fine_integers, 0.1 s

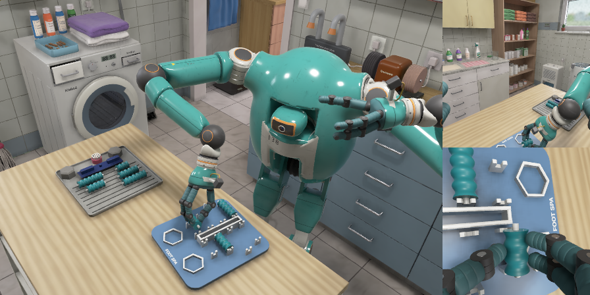R 532 -123 72, 55 9 -83, 76 -46 45, 19, tips 0 -18 145, 12 17 146, -12 19 147. L 444 175 453, 46 -88 -7, -89 -46 -3, 126, tips 0 75 145, 12 -74 147, -12 -74 147. Base. Camera 1205 297 855, -73 -38 -56, -47 88 3
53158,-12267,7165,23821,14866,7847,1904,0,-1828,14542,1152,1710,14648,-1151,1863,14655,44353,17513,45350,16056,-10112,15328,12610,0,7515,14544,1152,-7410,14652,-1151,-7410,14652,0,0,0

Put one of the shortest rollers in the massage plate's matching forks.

53205,-12541,6669,23633,15068,7914,398,0,-1199,14311,1152,1282,14525,-1151,1270,14458,44345,17541,45326,16055,-10108,15326,12610,0,7516,14543,1152,-7410,14652,-1151,-7410,14652,-1,-17,0
